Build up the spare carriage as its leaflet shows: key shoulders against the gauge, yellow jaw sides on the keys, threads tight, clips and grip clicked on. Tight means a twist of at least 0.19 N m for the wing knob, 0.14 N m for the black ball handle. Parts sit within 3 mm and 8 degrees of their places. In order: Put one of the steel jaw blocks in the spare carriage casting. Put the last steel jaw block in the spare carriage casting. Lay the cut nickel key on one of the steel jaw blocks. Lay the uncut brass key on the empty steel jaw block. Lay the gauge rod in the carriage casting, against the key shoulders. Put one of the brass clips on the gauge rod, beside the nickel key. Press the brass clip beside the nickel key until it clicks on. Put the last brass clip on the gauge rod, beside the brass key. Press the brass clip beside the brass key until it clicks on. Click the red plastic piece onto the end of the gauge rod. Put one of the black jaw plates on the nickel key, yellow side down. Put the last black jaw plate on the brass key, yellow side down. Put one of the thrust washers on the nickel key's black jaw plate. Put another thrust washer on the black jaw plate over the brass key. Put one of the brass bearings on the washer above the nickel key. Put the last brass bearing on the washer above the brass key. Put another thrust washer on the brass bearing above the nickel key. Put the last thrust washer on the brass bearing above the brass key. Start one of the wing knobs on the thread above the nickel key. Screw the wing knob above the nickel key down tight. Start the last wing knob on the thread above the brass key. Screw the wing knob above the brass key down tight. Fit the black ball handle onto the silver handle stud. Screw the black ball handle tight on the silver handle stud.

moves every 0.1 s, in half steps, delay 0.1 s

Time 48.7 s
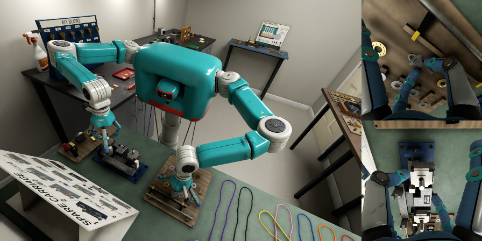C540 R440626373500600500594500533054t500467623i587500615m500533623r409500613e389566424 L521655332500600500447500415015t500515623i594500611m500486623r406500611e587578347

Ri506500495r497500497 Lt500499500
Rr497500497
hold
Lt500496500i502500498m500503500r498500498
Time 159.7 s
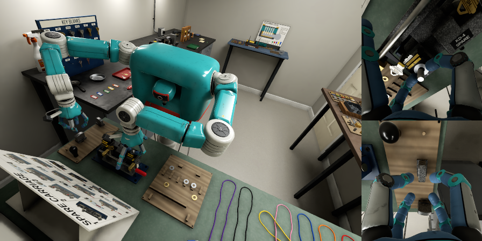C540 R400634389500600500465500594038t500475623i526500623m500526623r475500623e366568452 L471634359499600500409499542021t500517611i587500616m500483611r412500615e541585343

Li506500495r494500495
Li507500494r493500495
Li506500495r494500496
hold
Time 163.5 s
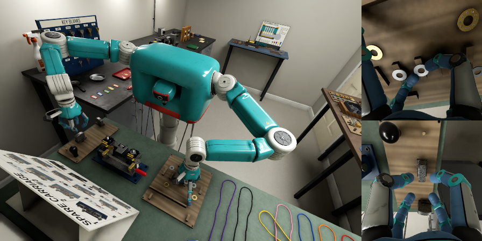C540 R400634389500600500465500594038t500475623i526500623m500526623r475500623e366568452 L529657345500600500400500492018t500515612i596500609m500485612r406500611e600592350

Lt500499498i497500503r501500501
Lt500497498i496500504m500504498r502500501
Lt500497499i495500504r502500501
Lr501500501
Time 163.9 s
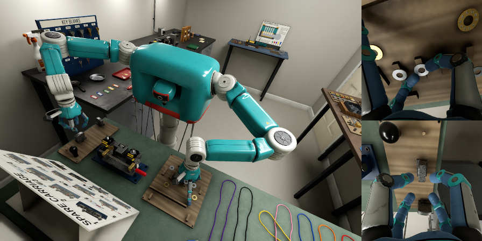C540 R400634389500600500465500594038t500475623i526500623m500526623r475500623e366568452 L529657345500600500400501492017t500516611i594500611m500486611r407500612e600592350

Li498500501r504500503
Li497500502r505500503
L502496502t500498499i497500502r503500502
L502486502i497500502r502500501
L500470502
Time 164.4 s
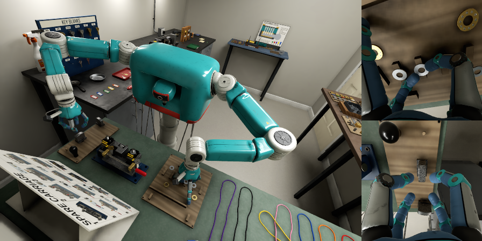C540 R400634389500600500465500594038t500475623i526500623m500526623r475500623e366568452 L530656345501600500400501492017t500516611i589500614m500486611r413500615e600591350

L500446502
L500422502
L492410503
L479410509
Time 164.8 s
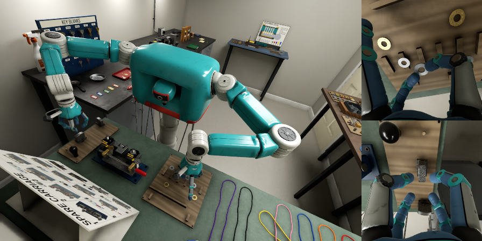C540 R400634389500600500465500594038t500475623i526500623m500526623r475500623e366568451 L529646345500600500400500492017t500516611i587500616m500486611r413500615e601586350

L458424517500506500500
L433446524500514500500
L413466529500516500500e406496466
Re500500500 L400478534500518500500
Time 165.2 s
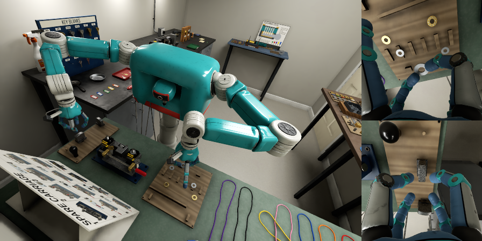C540 R400634389500600500465500594038t500475623i526500623m500526623r475500623e366568452 L520630348500600500400500497017t500516611i587500616m500486611r413500616e592581345

L396484536500518500500
L394486536500518500500
L395488538500518500500
L394486536500518500500
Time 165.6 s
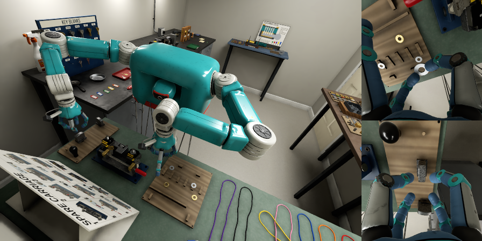C540 R400634389500600500465500594038t500475623i526500623m500526623r475500623e366568452 L498627355500600500401500510017t500516611i587500616m500486611r413500616e567581340

L394484536500518500500
L397484538500518502500
L397486538498520502500
L394486536498518502500
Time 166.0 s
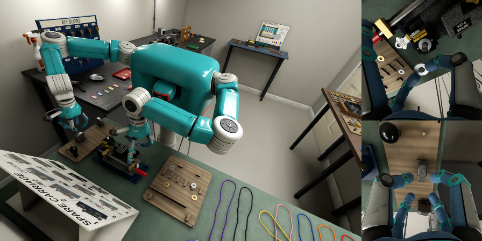C540 R400634389500600500465500594038t500475623i526500623m500526623r475500623e366568452 L477624361501600501402501522017t500516611i587500616m500486611r413500616e543579343

L398486536500518500500
L406486535500516500500
L417488529500514502500
L433492524498512502500
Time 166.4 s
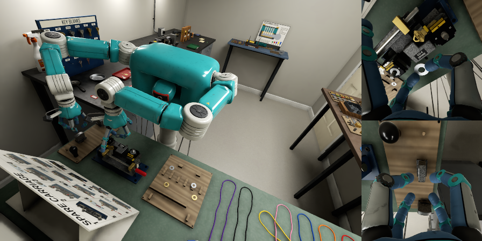C540 R400634389500600500465500594038t500475623i526500623m500526623r475500623e366568451 L452622369501600500407501536017t500516611i587500616m500486611r413500616e521576352

L456500517498508502500
L479512509
L494514503500502500500
hold
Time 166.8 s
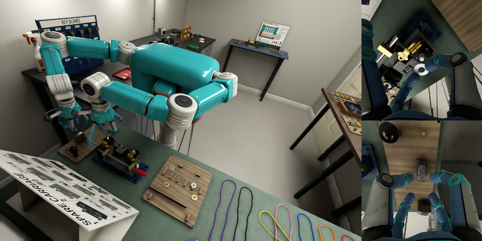C540 R400634389500600500465500594038t500475623i526500623m500526623r475500623e366568451 L441622373500600500409500542017t500516611i587500616m500486611r413500616e511575359

hold
hold
L500506502
L500516502
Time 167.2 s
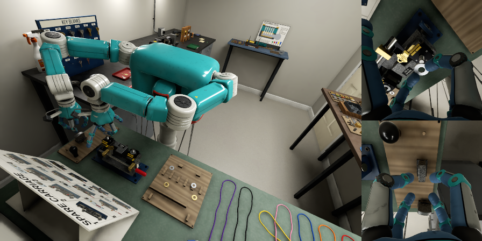C540 R400634389500600500465500594038t500475623i526500623m500526623r475500623e366568452 L441623373501600500410501543017t500516611i587500616m500486611r413500616e511575360

L500518502t500497498m500502499
L500514502
hold
L500500502
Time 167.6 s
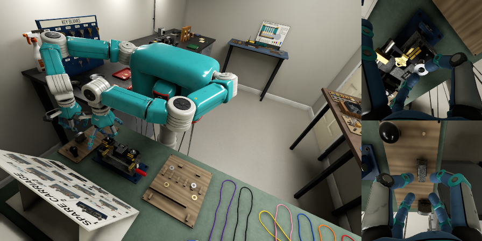C540 R400634389500600500465500594038t500475623i526500623m500526623r475500623e366568452 L441627373501600500410501543017t500515611i587500616m500485611r413500616e511577360

hold
hold
L500500502
L500502502
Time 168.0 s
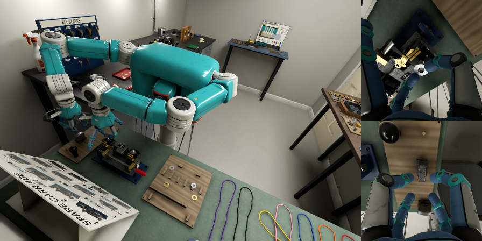C540 R400634389500600500465500594038t500475623i526500623m500526623r475500623e366568452 L441628373501600500410501543017t500515610i587500616m500485612r413500616e511578360

L500502502
L500502502
hold
hold
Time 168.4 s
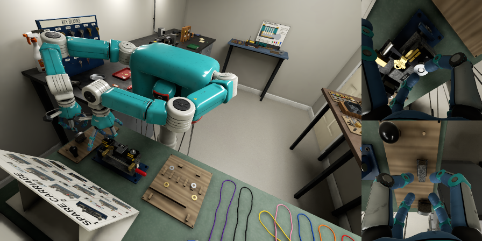C540 R400634389500600500465500594038t500475623i526500623m500526623r475500623e366568452 L441629373501600500410501543017t500515610i587500616m500485611r413500616e511578360

L500510502
L502518502t500499500m500504498
L502518500
L500514500
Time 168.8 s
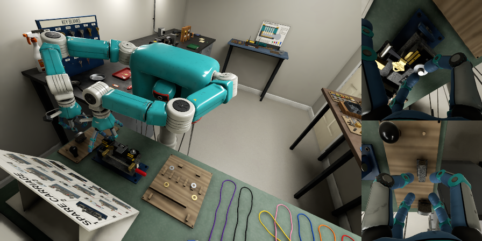C540 R400634389500600500465500594038t500475623i526500623m500526623r475500623e366568452 L441631373501600500410501543017t500515610i587500616m500485612r413500616e511579360

hold
hold
hold
Lm500502499
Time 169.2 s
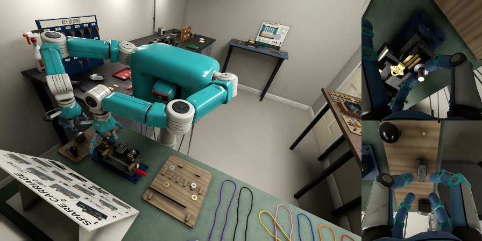C540 R400634389500600500465500594038t500475623i526500623m500526623r475500623e366568452 L441633373501600500410501543016t500515611i587500616m500485611r413500616e511581360

Lt500499500m500501500
Lt500502500m500498500
Lt500503500m500497500
Lt500505500i501500500m500495500r499500500
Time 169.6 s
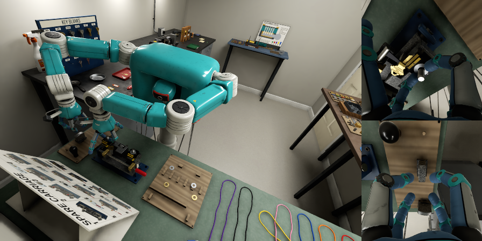C540 R400634389500600500465500594038t500475623i526500623m500526623r475500623e366568452 L441633373501600500410501543017t500515611i587500616m500485612r413500616e511581360

Li505500497m500495500r495500497
Li507500495r493500495
Lr494500495
Li504500497
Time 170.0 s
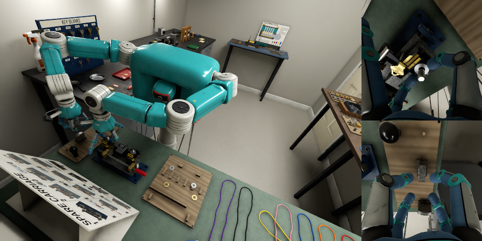C540 R400634389500600500465500594038t500475623i526500623m500526623r475500623e366568452 L441633373501600500410501543026t500520611i590500614m500481612r410500614e511580360

Li503500497r497500497
hold
Li503500497
L502484502
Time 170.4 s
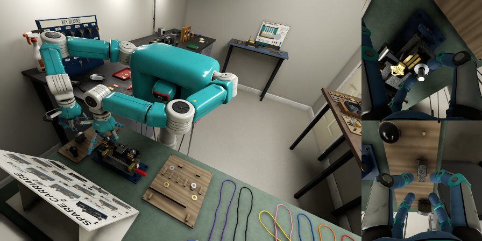C540 R400634389500600500465500594038t500475623i526500623m500526623r475500623e366568452 L441633373501600500410501543027t500520611i594500611m500480612r407500612e511580360

L502462502i503500497
L517444495500498500500i503500497
L544440481500494500500e540478468
L574456466500490500500e565494452
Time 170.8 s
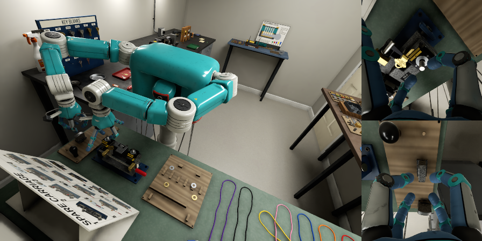C540 R400634389500600500465500594038t500475623i526500623m500526623r475500623e366568452 L441628373501600500410501543027t500520611i593500611m500479612r407500612e512577359

L598486455500488500500
L610508451500486500500
L614516450500486500500
L612514450500486500500
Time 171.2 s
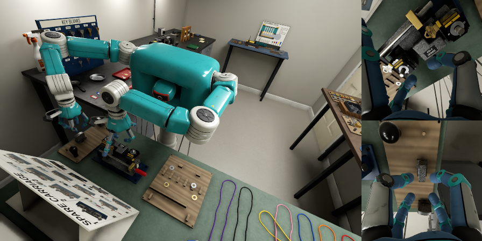C540 R400634389500600500465500594038t500475623i526500623m500526623r475500623e366568451 L459622365500600500407500536027t500520611i593500611m500479612r407500612e531578347

L612514450502486498500
L612514450502484498500
L612514450500484500500
L612514450500486500500
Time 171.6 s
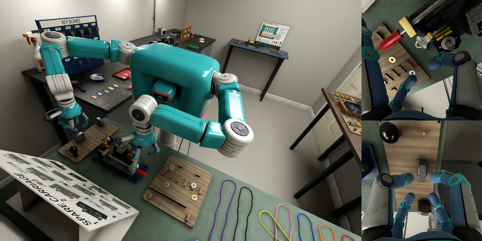C540 R400634389500600500465500594038t500475623i526500623m500526623r475500623e366568452 L483626353500600500403500525027t500520611i593500611m500479612r407500612e557580340

L612514450500486500500
L612514450500486500500
L611514448500486498500
L611514448500486500500
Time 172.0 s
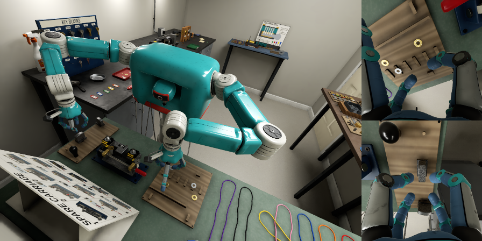C540 R400634389500600500465500594038t500475623i526500623m500526623r475500623e366568452 L511630341500600500401500512027t500520611i593500611m500479612r407500612e583581342

L612516450500486500500
L593530459500488500500
L561554473500492500500
L532564485500496498500
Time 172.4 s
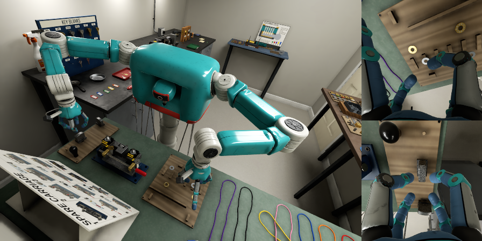C540 R400634389500600500465500594038t500475623i526500623m500526623r475500623e366568452 L532634331500600500400500503027t500520611i593500611m500479612r407500612e603579351

L511554494
L502532502
L500512502
L500500502
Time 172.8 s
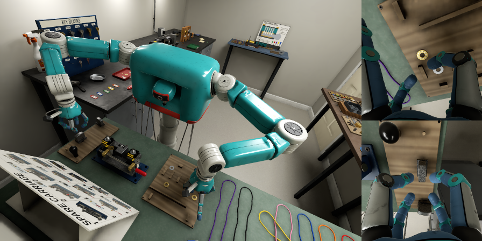C540 R400634389500600500465500594038t500475623i526500623m500526623r475500623e366568452 L538646329500600500400500501027t500520611i593500611m500479612r407500612e605583352

hold
hold
L498516502
L498534502
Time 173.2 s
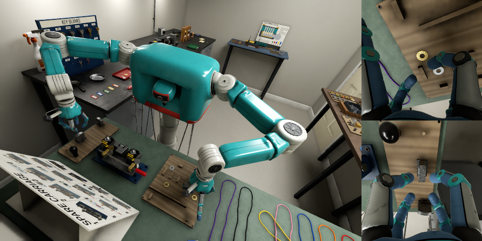C540 R400634389500600500465500594038t500475623i526500623m500526623r475500623e366568452 L538647329500600500400500501027t500520611i593500611m500479612r407500612e605584352

L500542502
L500540502
L500532502
L500520500
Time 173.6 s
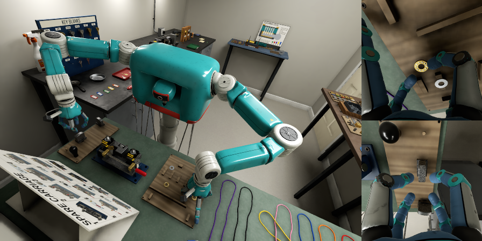C540 R400634389500600500465500594038t500475623i526500623m500526623r475500623e366568452 L538657329501600500400501501027t500520611i593500611m500479612r407500612e604588352

L500508502
Lr495500496
L500500502
Lr495500496
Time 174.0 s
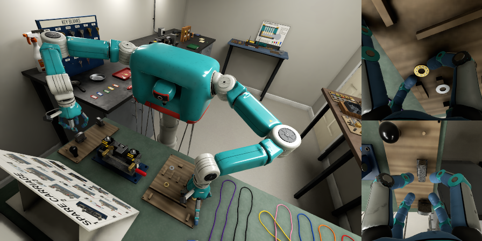C540 R400634389500600500465500594038t500475623i526500623m500526623r475500623e366568452 L538658329500600500400500501027t500520611i593500611m500480611r407500611e604590352

Lt500496500m500504500r498500498
Lm500505500
Lt500496500
Lt500496500m500505500
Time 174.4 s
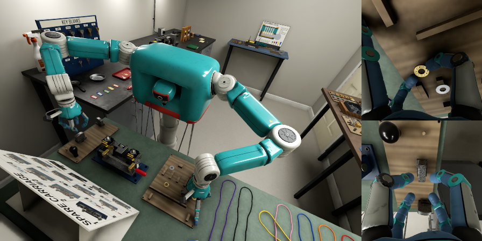C540 R400634389500600500465500594038t500475623i526500623m500526623r475500623e366568452 L538659329500600500400500501021t500517611i593500611m500483611r404500609e604590352

Lm500504500
Lt500501499i503500497m500501499
Lt500499498i501500499m500504497r504500503
Li499500501r505500504
Lt500497499i497500502m500504498r505500504
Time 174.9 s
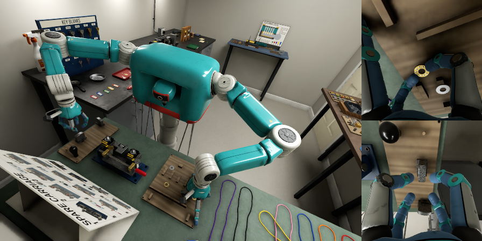C540 R400634389500600500465500594038t500475623i526500623m500526623r475500623e366568452 L538659329500600500400500501018t500516610i593500612m500485610r405500610e604590352

L501498504i497500503r505500504
Li496500503r505500504
Li495500504r505500504
Lr505500504
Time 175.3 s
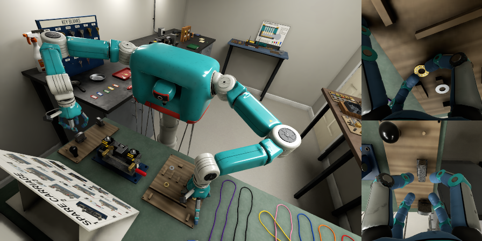C540 R400634389500600500465500594038t500475623i526500623m500526623r475500623e366568452 L538658329500600500400500501017t500515610i592500613m500485610r408500612e604590352

hold
Li496500503r505500504
hold
hold
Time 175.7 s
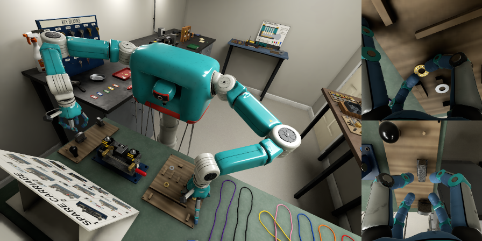C540 R400634389500600500465500594038t500475623i526500623m500526623r475500623e366568452 L538658329500600500400500501017t500515610i591500613m500485610r409500613e604590352

L502500502
L502496502
L502484502
L498470502
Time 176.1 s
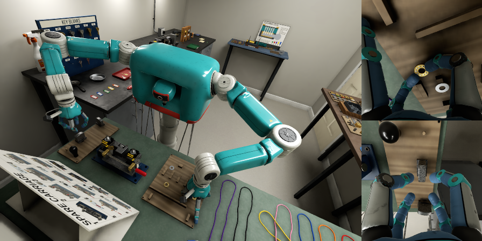C540 R400634389500600500465500594038t500475623i526500623m500526623r475500623e366568452 L538658329500600500400500501017t500515610i590500614m500485610r409500613e604589352

L487460506500502500500
L472458514500504500500
L447458526500510500500
L429458535500514500500
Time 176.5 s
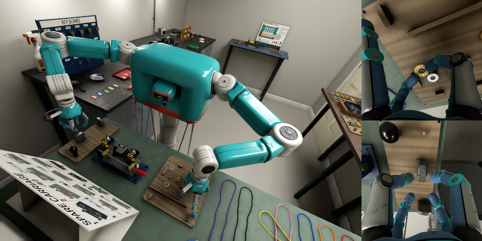C540 R400634389500600500465500594038t500475623i526500623m500526623r475500623e366568452 L533650331501600500400501503017t500515611i586500617m500485610r413500616e603587351

L417456539500516500500
L411454542500516500500
L410454544500518500500
L410454544500518500500
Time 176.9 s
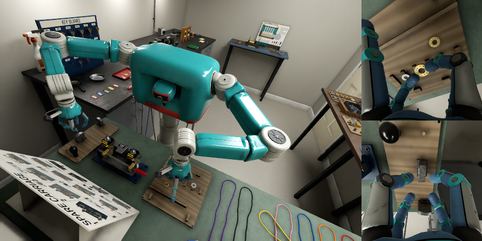C540 R400634389500600500465500594038t500475623i526500623m500526623r475500623e366568452 L515641339500600500401500515017t500515611i586500617m500485610r413500616e589587345

L410454544500518500500
L408454545500516500500
L408454545500516500500
L412454544500518500500
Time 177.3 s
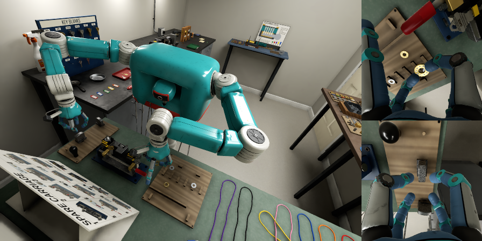C540 R400634389500600500465500594038t500475623i526500623m500526623r475500623e366568452 L494631349501600500404501528017t500515611i586500617m500485610r413500616e568585340

L417456541500516500500
L425460538500514502500
L438468530498512502500
L453478523498510500500
